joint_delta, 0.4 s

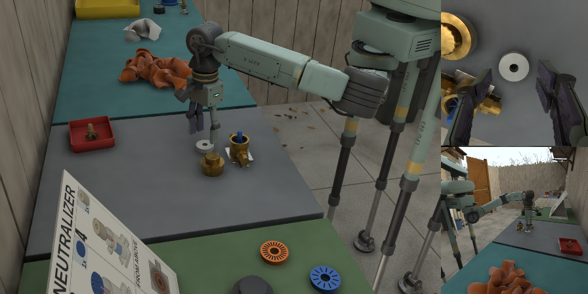R joints -45 108 79 97 71 98 -68, 723 -53 904, 1 1 -100, 24 -97 0, 60. Torso joints 548. Base. Camera 1134 805 1484, -39 -74 -55, -89 46 2

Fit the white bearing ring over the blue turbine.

R500492507501501496500500
